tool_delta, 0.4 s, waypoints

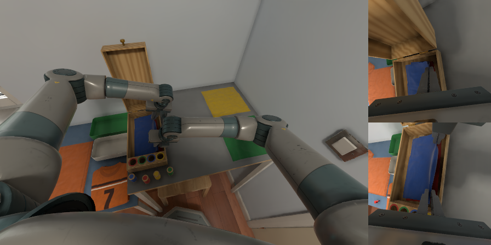R -141 640 352, -38 90 22, 92 34 21, 9. L -184 640 536, -38 90 23, 92 34 21, 2. Base. Head 10 52. Camera 677, 0 79 61, 100 0 0

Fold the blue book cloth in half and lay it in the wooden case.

R500500500501501500512 L500500500501501500519 B500500500 E499500
